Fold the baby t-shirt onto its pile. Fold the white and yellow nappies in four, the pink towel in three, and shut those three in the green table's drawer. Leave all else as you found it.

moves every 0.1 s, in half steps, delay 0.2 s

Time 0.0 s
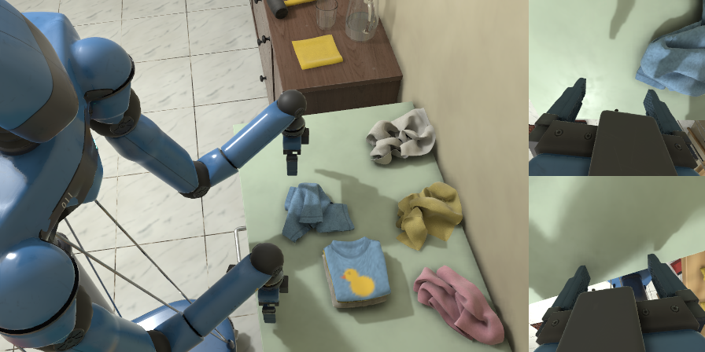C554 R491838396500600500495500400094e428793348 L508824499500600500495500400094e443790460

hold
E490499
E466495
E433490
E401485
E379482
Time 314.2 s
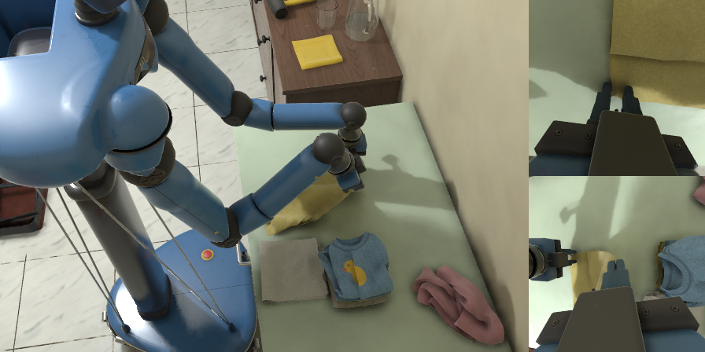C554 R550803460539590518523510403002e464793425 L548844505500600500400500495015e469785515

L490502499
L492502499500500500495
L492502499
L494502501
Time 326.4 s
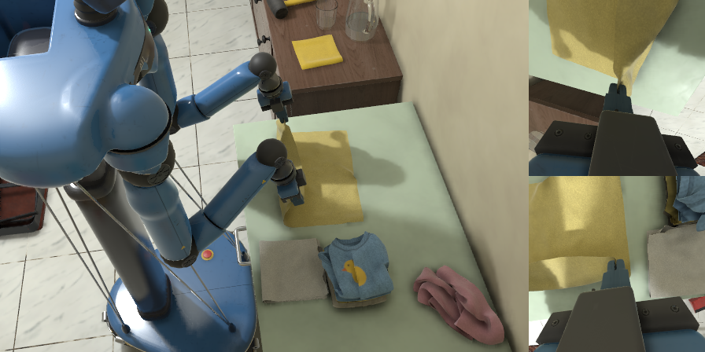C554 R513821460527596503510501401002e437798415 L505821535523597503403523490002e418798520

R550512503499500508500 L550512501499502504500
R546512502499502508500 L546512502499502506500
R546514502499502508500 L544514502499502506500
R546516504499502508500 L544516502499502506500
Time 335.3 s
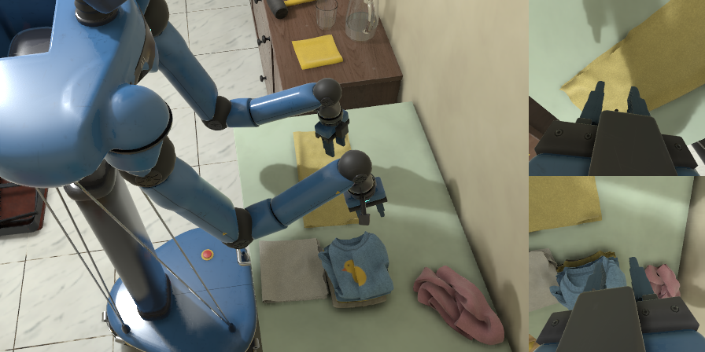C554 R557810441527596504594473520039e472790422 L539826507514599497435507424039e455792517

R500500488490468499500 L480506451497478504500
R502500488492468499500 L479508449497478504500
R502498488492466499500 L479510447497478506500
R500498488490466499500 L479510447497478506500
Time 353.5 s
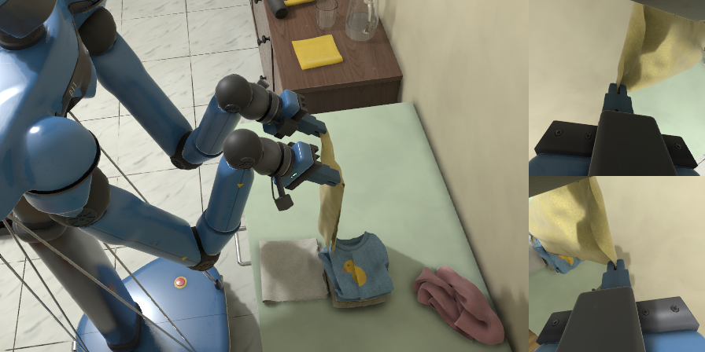C554 R526738417578562512561421505002e451775398 L521738450578561508439579489003e440771465

B494494500
hold
hold
hold
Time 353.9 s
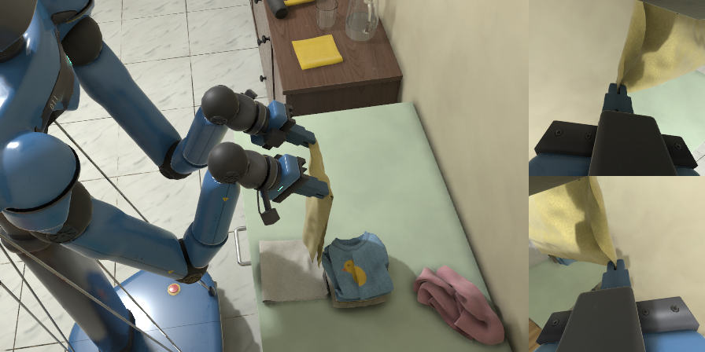C554 R523738413578561512561421505002e447775394 L518738446578561508439579489003e437771462

hold
hold
hold
hold
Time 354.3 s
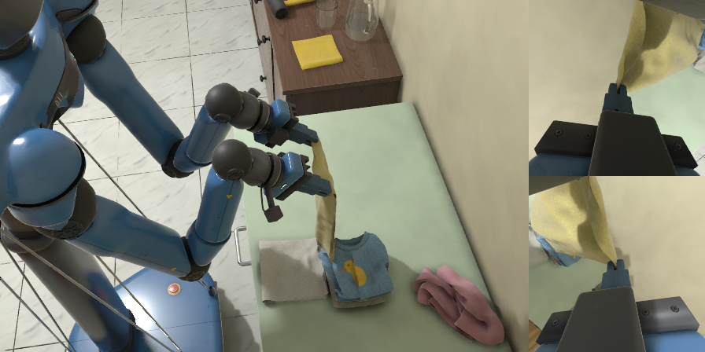C554 R523738413578562512562421505002e448775395 L518738447578562508439579489003e437771462

hold
hold
hold
hold
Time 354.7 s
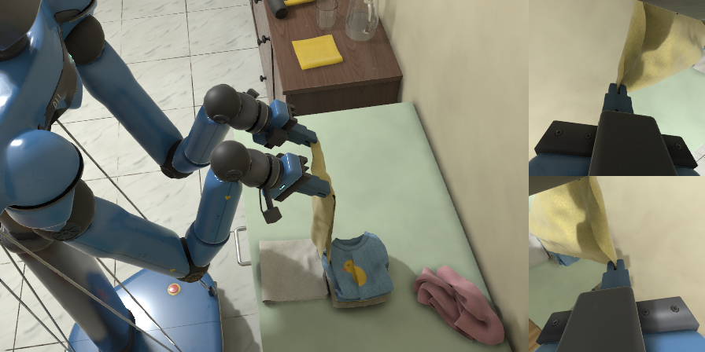C554 R523738413578562512562421505002e447775394 L518738447578562508439579489003e437771462

hold
hold
hold
hold
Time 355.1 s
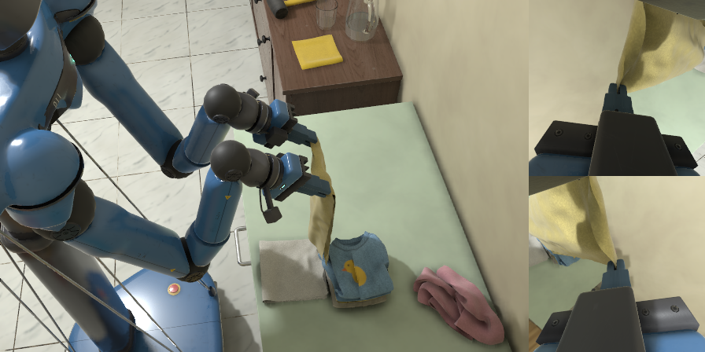C554 R523738413578562512562421505002e447775395 L518738447578562508439579489003e437771462

hold
hold
hold
hold
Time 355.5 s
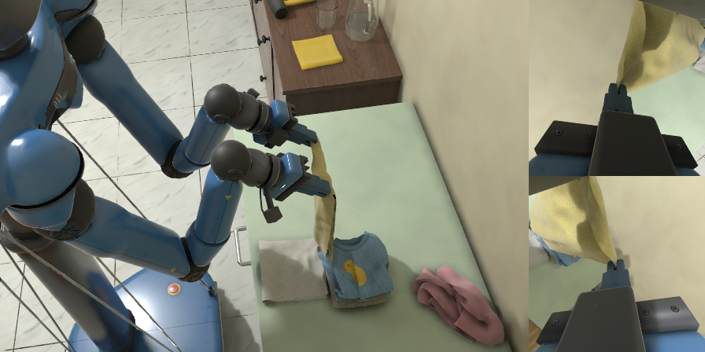C554 R523738413578562512562421505002e447775395 L518738447578562508439579489003e437771462

hold
hold
hold
hold
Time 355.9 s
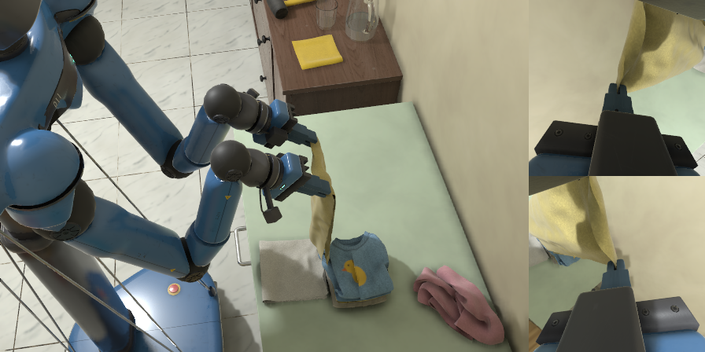C554 R523738413578562512562421505002e447775395 L518738447578562508439579489003e437771462

hold
hold
hold
hold
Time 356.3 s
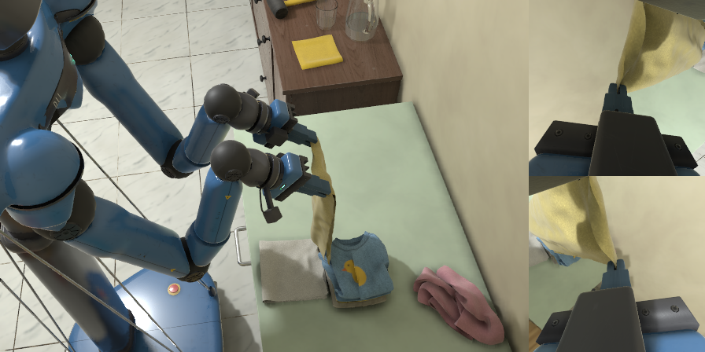C554 R523738413578562512562421505002e447775395 L518738447578562508439579489003e437771462

hold
hold
R487516488500500502500 L487516488500500502500
R477532477499500504500 L477532477499500504500
R475540472499500504500 L475538472499500504500
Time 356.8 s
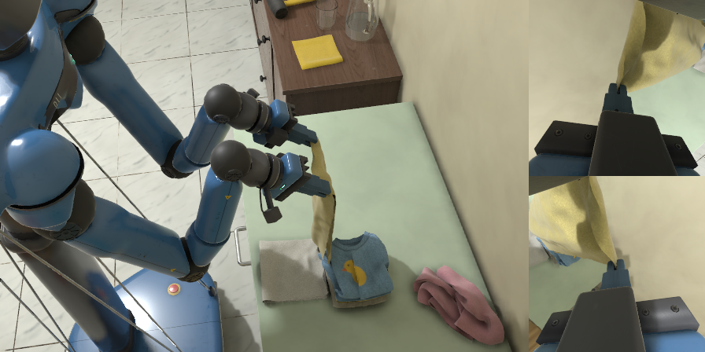C554 R522739412577562512562422505002e446776394 L517740446578562508439578489003e436771462

R479542473499500504500 L481540473499500504500
R491544477499500504500 L491542477499502504500
R500544482499500506500 L500542482499502506500
R506540485499500506500 L504540484499500506500
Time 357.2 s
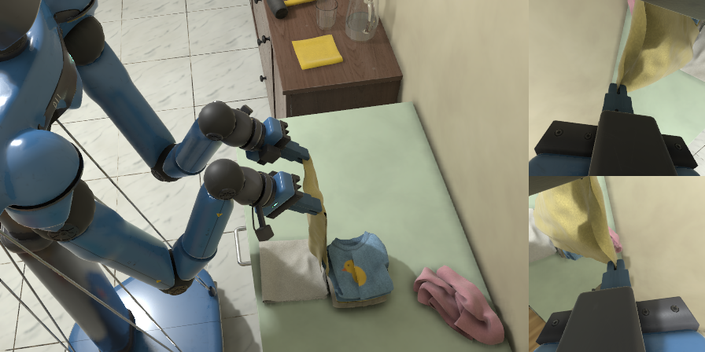C554 R518748407575564512564424505002e437780388 L513748440576564508436576489003e429775462

R508534489499500504500 L508536489499500504500
R515526494 L515528494
R523520497 L524518499
R526516501 L528516502
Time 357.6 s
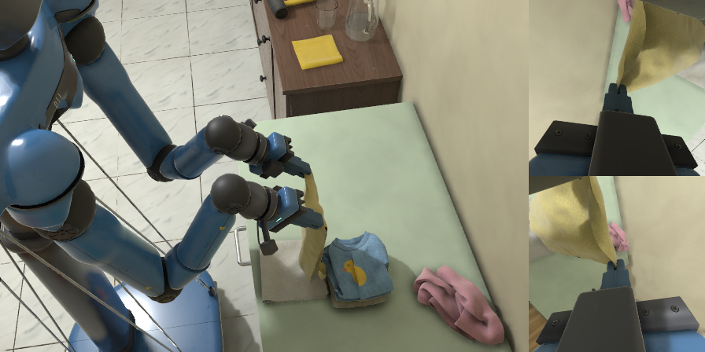C554 R520756404573567512567426506002e433782386 L515756438574567507434574489003e427776463

R524518503 L526516501
R512524502500500502500 L512524502500500502500
R496530499499500504500 L494530499499500504500
R480532497499500504500 L478532497499500504500
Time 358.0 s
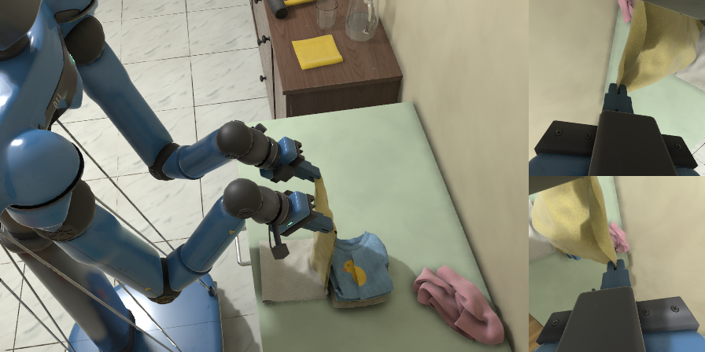C554 R525761404573568512567426506002e432782385 L521761438573568507433574489003e428776464

R468534496499500506500 L468534496499500506500
R458536496499500506500 L460536497499502506500
R454538496499500508500 L454538496499502508500
R454538496499500508500 L454540496499500508500
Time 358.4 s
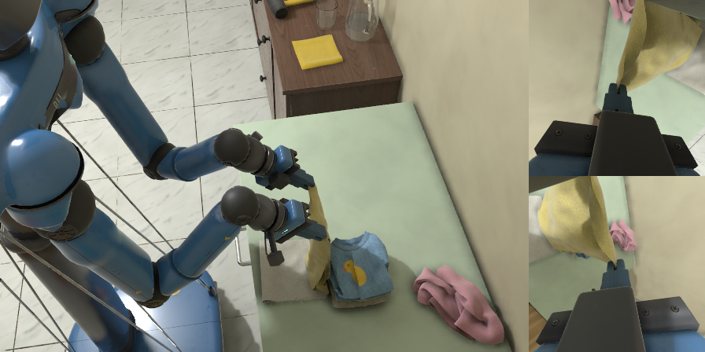C554 R519769404570570511570429506002e423784383 L514769437571570506430571488003e422779467

R454540496499500508500 L454540496499500508500
R452544496499500510500 L452542496499500510500
R452544496499500510500 L452544494499500510500
R452544496499500510500 L452544496499500510500
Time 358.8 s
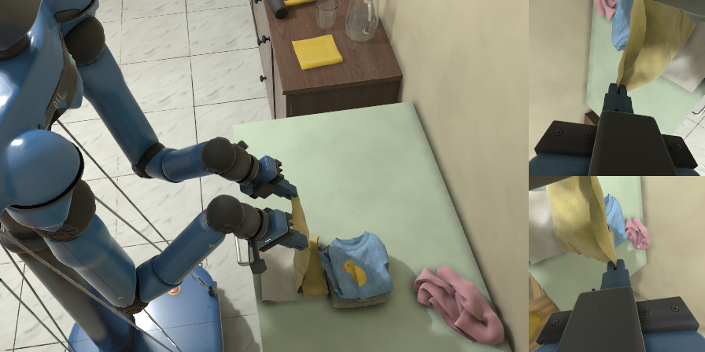C554 R510776403566574511574433507002e415785381 L505777436567574506427567488003e416781470

R452544496499498510500 L452544496499502510500
R452544496499498510500 L452544496499502510500
R450544495499500510500 L450544495499500510500
R450544495498500512500 L450544495500500512500
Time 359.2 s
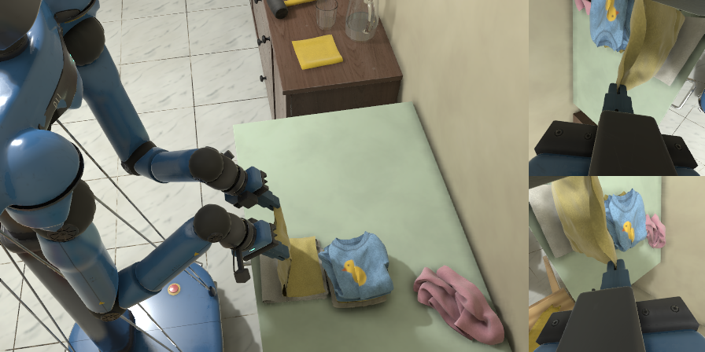C554 R498787402560579510579439509002e399785377 L493788435561579504422561488003e406784475

R452544494500500512500 L452544496498500512500
R458544494500500514500 L458544494498500514500
R464544497498500516500 L466544495498502516500
R472544498498500518500 L472544498498502518500
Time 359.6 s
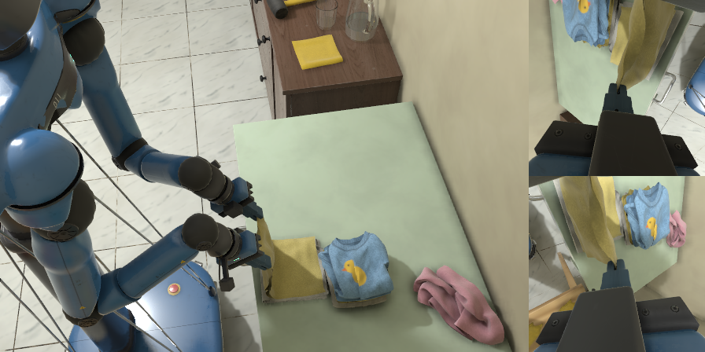C554 R488797401552585510584447509002e389784373 L483797434554584504417554487003e400785480

R478544499497498520500 L478544499497500520500
R482542500497498524500 L482542500497500524500
R488538498497500524500 L488540500497502524500
R506538501497500522500 L506536501497502522500
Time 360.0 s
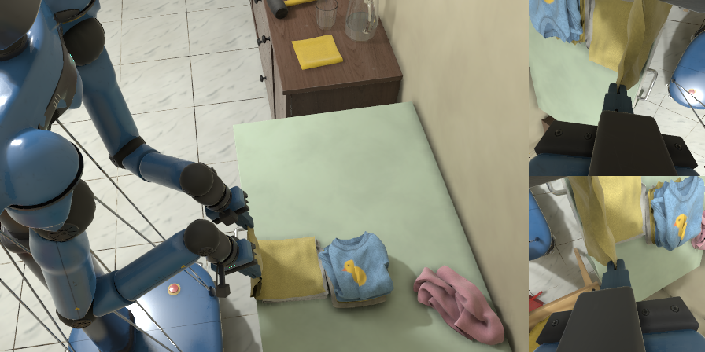C554 R483806400541591509590458510002e388783373 L478806434542591502410542487003e399785481

R524536503497500522500 L524534503497500522500
R538530505497500520500 L538532505497500520500
R542524506498498516500 L542526506498500516500
R526514503 L526514503
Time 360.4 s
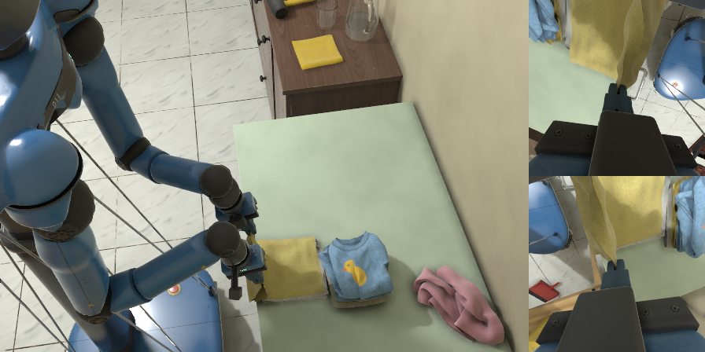C554 R487815401524597506596475511002e400785377 L482815434525597500404524486003e405784478

R506504501500500502500
R496498499
L496498499
hold
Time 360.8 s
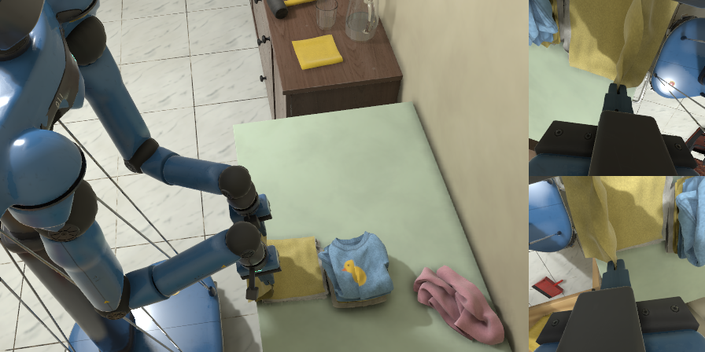C554 R490817401520598506597479512002e405786379 L486817435521598499403521486003e409784476

L502500500
R502502500 L504500501
R502502500 L502500498
L500500498
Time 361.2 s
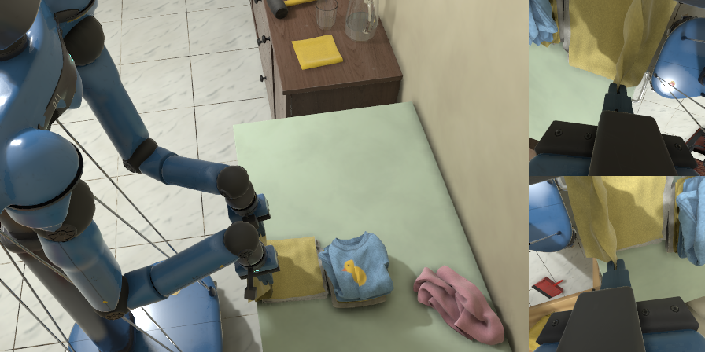C554 R490817401520598506597479512002e405786379 L486817435522598499403521486003e408784476

hold
hold
hold
R514508502499500504500 L516508504499502504500
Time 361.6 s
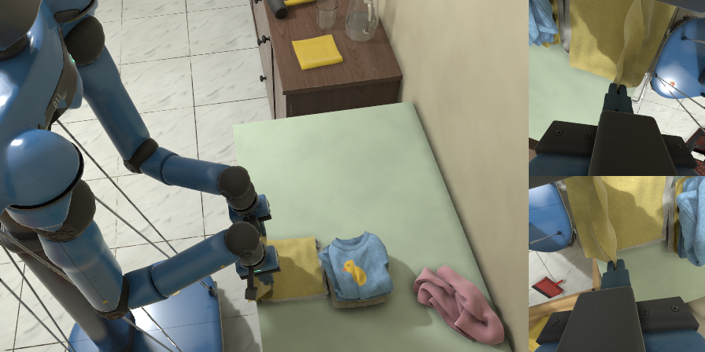C554 R490817401520598506597479512002e405786379 L486817434522598499403521486003e409784476

R528516504499500508500 L529516506499502508500
R535520507499500510500 L539520507499500510500
R537522507499500510500 L541520508499500510500
R539522507499500510500 L541520508499500510500
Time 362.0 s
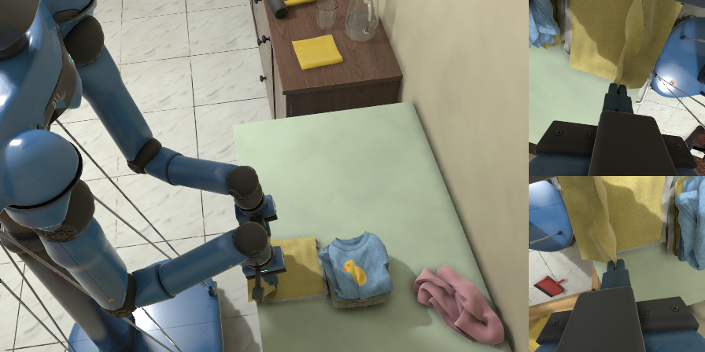C554 R494819402517598506598483512002e409786380 L490819435518598499402517487003e412783475

R537520507499500508500 L539522507499500508500
R535522507499500506500 L537522507499500508500
R535524507499500506500 L535524507499502506500
R535524507499502506500 L537524507499502506500
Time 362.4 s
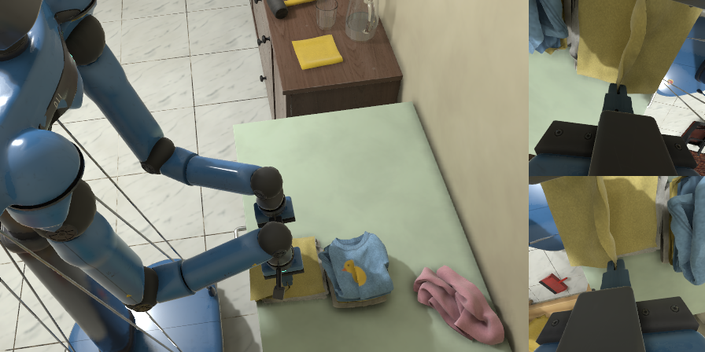C554 R504825404509599505599490512002e422784383 L500825437510600498401509487003e423779472

R535524507497502506500 L535526507499502506500
R532526504497502506500 L533526507501502506500
R528526504499502506500 L530526504
R524526505499500504500 L524526503499500504500
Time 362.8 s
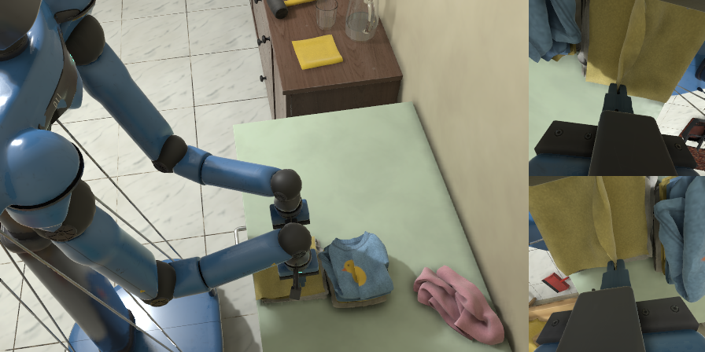C554 R511831405504600503599496511002e431782385 L508831439505600498401504489003e431776470

R520528505497500504500 L520528505499500506500
R516526504497500504500 L518524504
R514520502499500504510 L516520502502500502510
R514510502500500502506 L514512502502500502506
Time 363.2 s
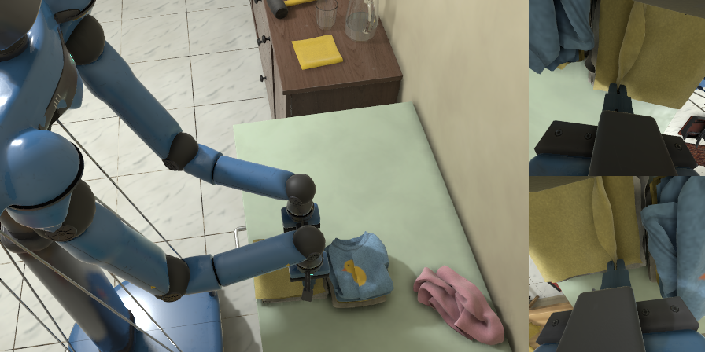C554 R516837406500600502599499511002e438780386 L513837439501600498401501489003e437772469

R512504502500500500519 L514504502500500500518
R512502502 L512500502
R510500501500500500516 L510500501500500500515
R508498501 L508500501
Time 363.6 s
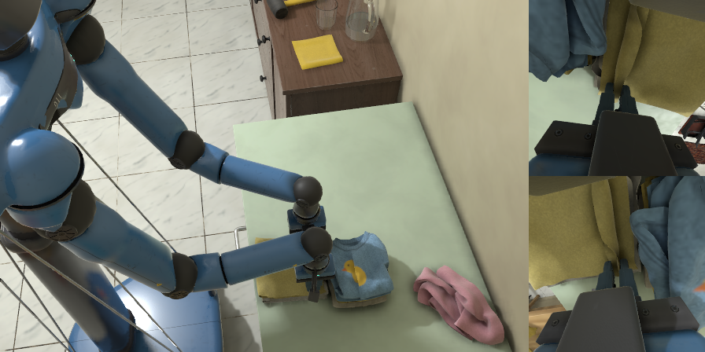C554 R518839406500600502599500511012e440779387 L515839440500600498401500489013e440770468

R506500501 L506500501
hold
hold
hold
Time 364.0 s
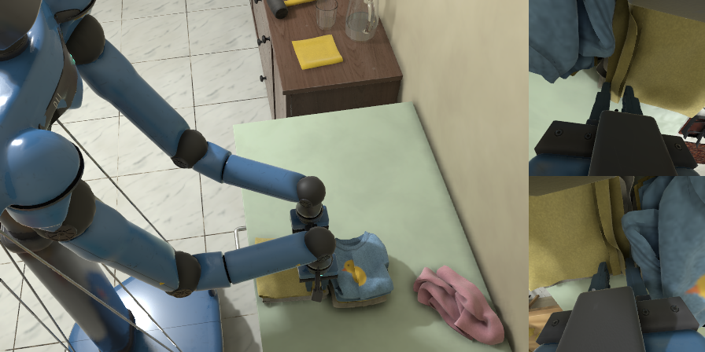C554 R520839406499600502599500511028e443778387 L517839440500600498401500489028e442769468

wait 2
R498498500 L496498501
R496498499
L498500500
hold
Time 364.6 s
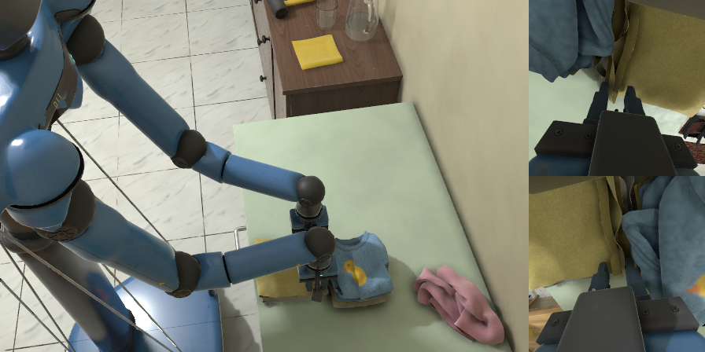C554 R520839406499600502599500511028e442778387 L517839440500600498401500489028e442769468

hold
hold
R500478500500500498500 L500478500500500498500
R500458500501500496500 L498458500499500496500
R500456500503500496500 L496456499499500496500
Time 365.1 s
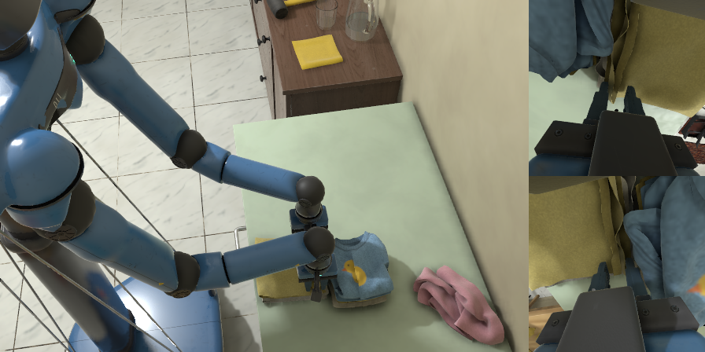C554 R520839406500600502599500511028e442778387 L517839440500600498401500489028e442769468

R498466500503500494494 L496466499501500496495
R490482499501500490500 L490482497501500492500
R482496500502500488484 L482496496502500486485
R474502497502500484500 L472504496502500482500
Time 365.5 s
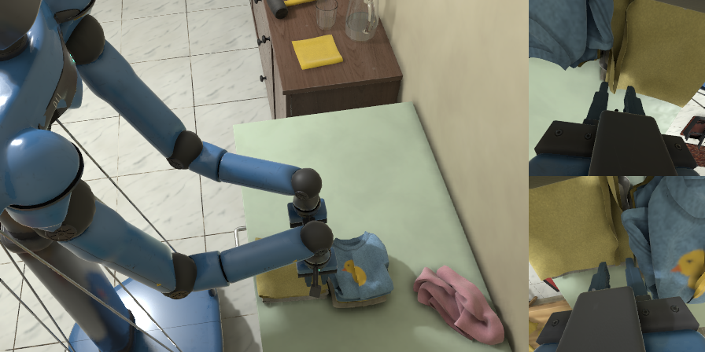C554 R520830406503600503599496511028e440779387 L516831440504600498401503489028e439771469

R468504496503500480480 L468504496502500482495
R470506496502500484500 L470504496502500484500
R478508497501500490500 L478508497502500488500
R490516499 L490516501
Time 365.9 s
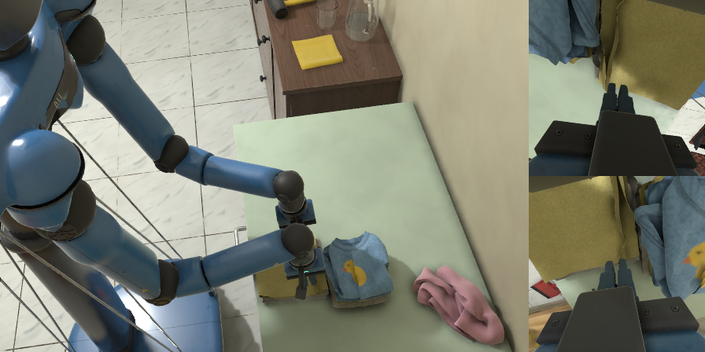C554 R514830406517598505598483511007e426784384 L510831439517599500402517489006e426778471

R498524500500500502500 L500524500500500502500
R504528501499500504500 L504528501499500506500
R506526501499500504503 L506526501499500506500
R512518502500500502503 L510518501
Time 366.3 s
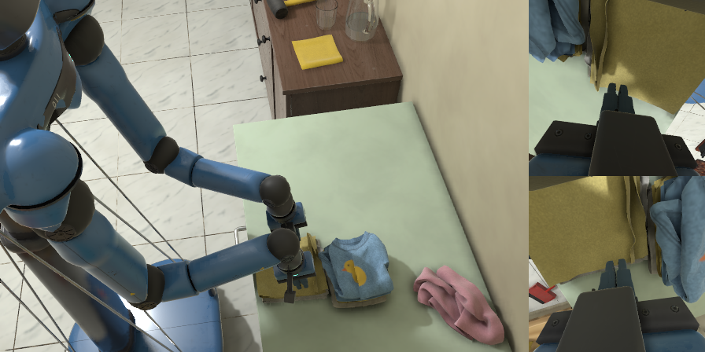C554 R512834405518598505598481510007e424784383 L508835439519598500402519489006e424779472

R518510502500500500503 L518510502
R526506503 L528506504
R532504504 L532504504
R532502504 L532502504
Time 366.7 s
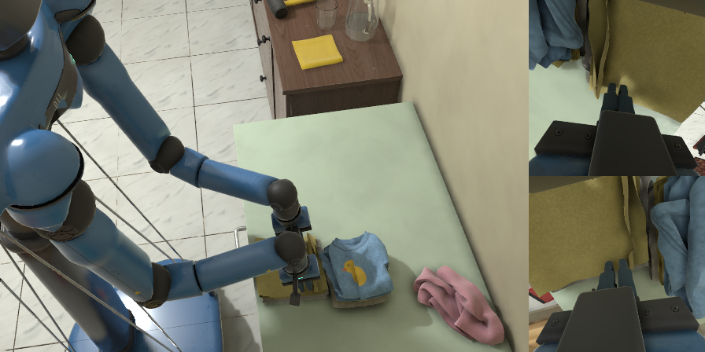C554 R514838406517598505598482511009e427783384 L511838439517598500402517489006e427778471

R530502504 L530502504
R524500503500500500503 L524500503
R518500502500500500503 L518500502
R510504501500500500503 L508504501
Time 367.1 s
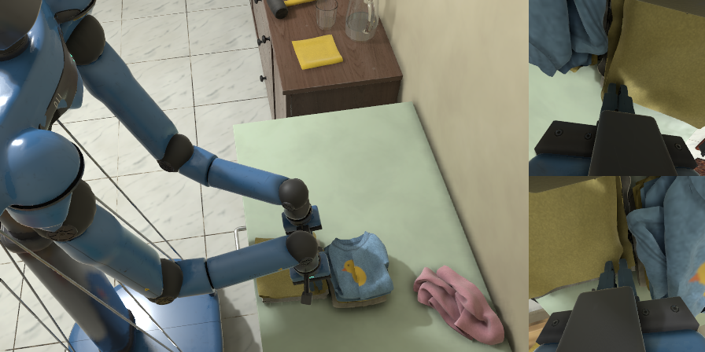C554 R521839407517598505598483511009e433782385 L518839440517599500402517489006e433775470

R502510500500500500503 L502510500
R498512500500500500503 L500512500
R498510500500500500495 L500510500500500500497
R498496500 L498496500
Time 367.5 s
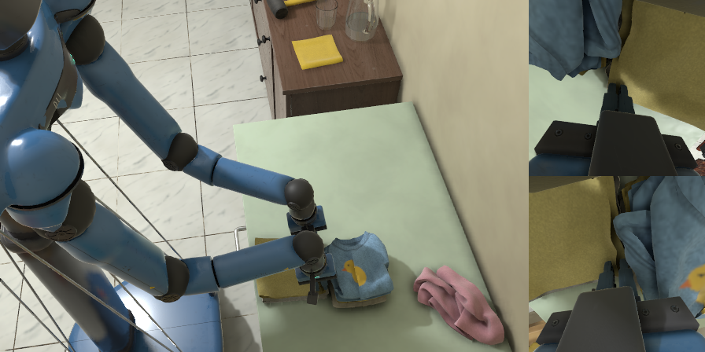C554 R524840407517598505598483511012e436781386 L520840440517598500402517489006e436773469

R498480500 L498480498
R496466499500500500497 L496466499500500500508
R494458499 L494458499
R490454499500500498505 L490456499500500498500
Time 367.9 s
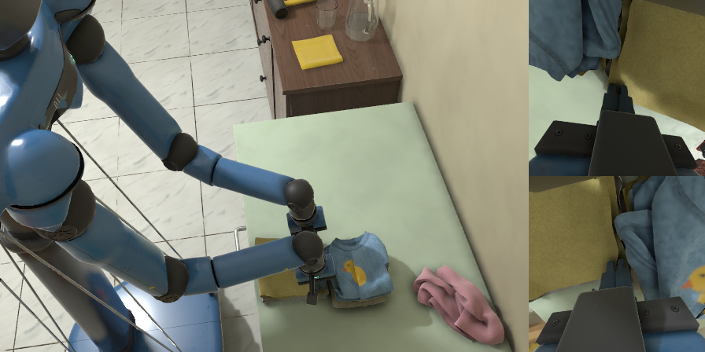C554 R523839407517598505598483511005e435781386 L520840440517598500402517489000e436773469

R486454498501500496500 L486454498501500496500
R484452498501500494500 L482452498501500494500
R480450497501500494500 L480450497501500494500
R480454497501500494500 L480454497501500494500
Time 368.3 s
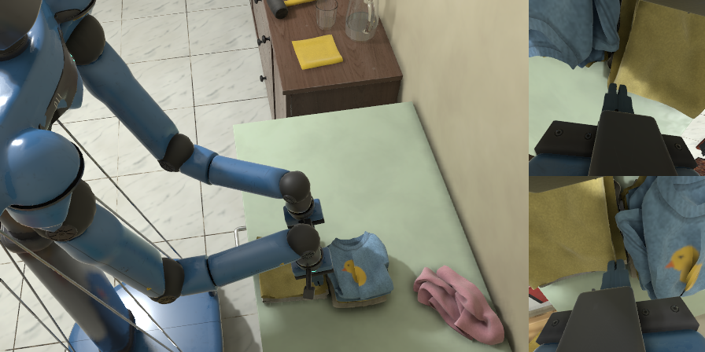C554 R521830407518598505598481511002e433782385 L518830440519598500402519489004e433775470

R484462498501500494500 L484462498501498494500
R490480499 L490480499
hold
hold
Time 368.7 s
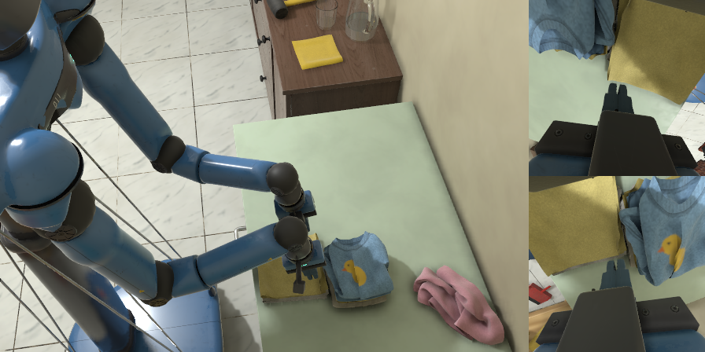C554 R517820406523597506597476510003e428783384 L514820439524597500404524488004e428777471

hold
hold
hold
R509482491503514496505 L496486514499500496505
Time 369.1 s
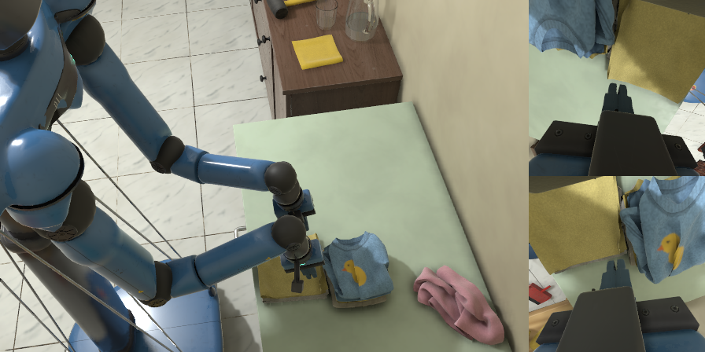C554 R517819406523597506597476510003e428783384 L514820439524597500404524488004e428777471

R519466478505526495508 L492472527499500492508
R524458473507530495500 L489468535499498490500
R526456471509530495513 L489466535499498490513
R528456470509528493500 L489464537497498490500
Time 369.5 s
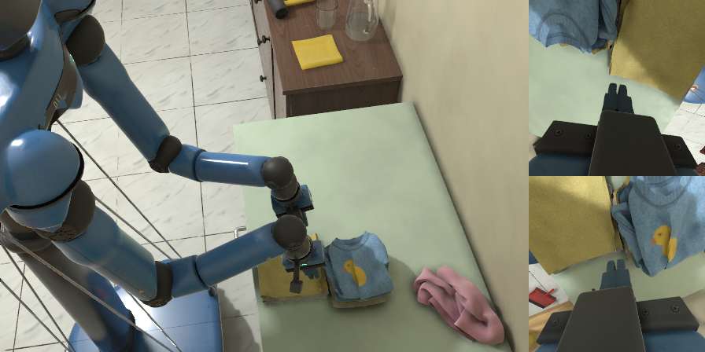C554 R520815403527596505596473498003e430782384 L512816443528596500405528488004e424779473

R528458470507528493503 L489466539497498490504
R529466468509530495500 L488470541499498492500
R529474468508530497504 L488476543499500492503
R529482468508530497500 L488480543497500492500
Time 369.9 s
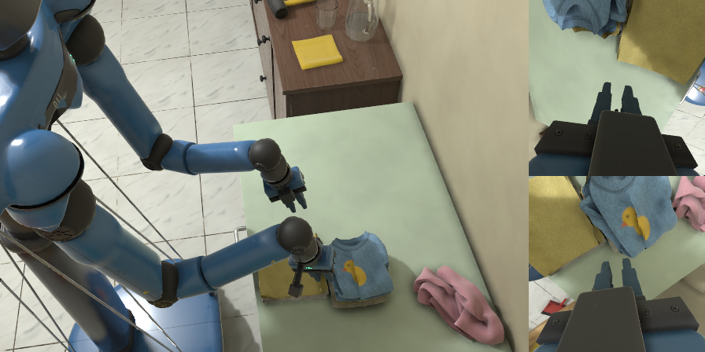C554 R525806397532595505593470478019e434782383 L510809450535594499407534486020e419781477

R529488468508530497500 L488484545497498494503
R529490464510532497500 L485486548499498494500
R531490462510532497505 L485486552499500494503
R531492462510532497500 L485488554497500496500
